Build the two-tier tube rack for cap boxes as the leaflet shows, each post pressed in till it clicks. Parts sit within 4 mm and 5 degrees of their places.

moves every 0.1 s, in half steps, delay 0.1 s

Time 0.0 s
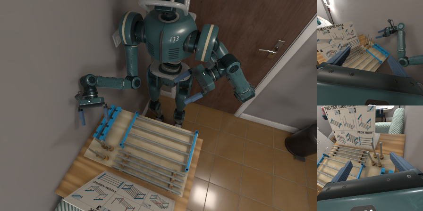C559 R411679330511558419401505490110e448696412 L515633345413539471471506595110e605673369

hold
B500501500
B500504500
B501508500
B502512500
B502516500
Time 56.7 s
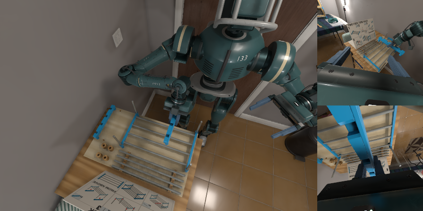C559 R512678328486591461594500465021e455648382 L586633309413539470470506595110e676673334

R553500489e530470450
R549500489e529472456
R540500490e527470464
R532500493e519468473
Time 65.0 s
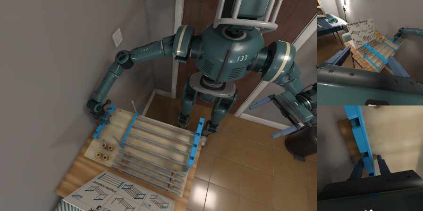C559 R400734357494600501593505465031e446651413 L586633309413539470470506595110e676673334

hold
hold
hold
R500496500
R500480500
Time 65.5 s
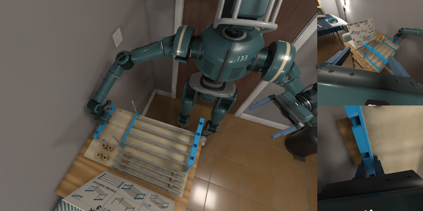C559 R400734357494600501593506465021e446651413 L586633309413539470470506595110e676673334

R500460500e493476510
R502442501
R505428498
R519420493499500497500
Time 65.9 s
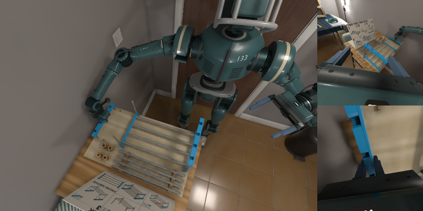C559 R401724357494600500593506465021e444645417 L586633309413539470470506595110e676673334

R534412489500500496500
R542408484500498496500
R545408483500498496500
R547408484498496495500
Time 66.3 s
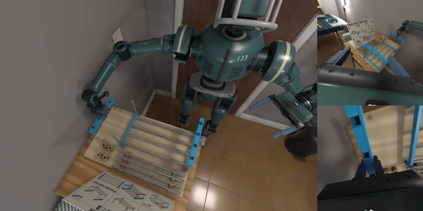C559 R407707355496600500594504465021e444640421 L586633309413539470470506595110e676673334

R545410483498490495500
R538424484500468496500
R530442487501446498500
R519464491501434498500
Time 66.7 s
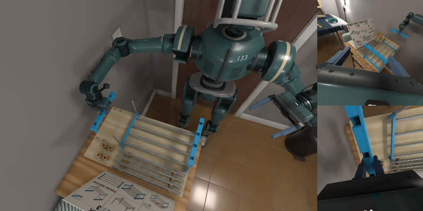C559 R417686351499600499598501483021e443636423 L586633309413539470470506595110e676673334

R509478495500430500500e498492495
R506484496500428500500e499490497
R506486496500428500500
R506486496500428500500
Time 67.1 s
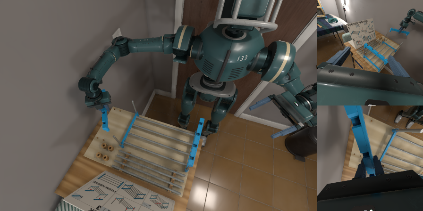C559 R419681350500600499596501529021e443635422 L586633309413539470470506595110e676673334

R506486496500430500500
R506486496500428500500
R506488496501428503500
R503490497499428502500
